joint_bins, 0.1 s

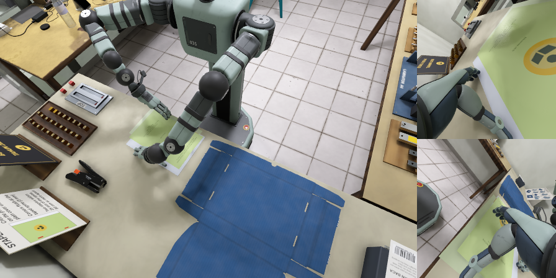R joints 90 55 79 122 47 -8 -110, 380 -114 840, 0 -1 -100, 4 100 -1, 81, tips 13 -31 89, 18 110 90, 3 111 91, -10 111 87. L joints 97 -3 19 50 -25 -42 -69, 581 -12 798, 1 0 -100, 1 100 0, 81, tips 12 31 89, 18 -110 90, 3 -110 91, -11 -111 88. Torso joints 689. Base. Camera 752 417 1606, -39 -28 -87, -48 87 -6

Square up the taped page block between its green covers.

128 128 128 127 128 128 128 255 128 128 128 128 128 128 128 128 128 128 128 128 125 128 128 125 128 127 127 255 128 128 128 128 128 128 128 128 128 128 128 128 128 128 128 128
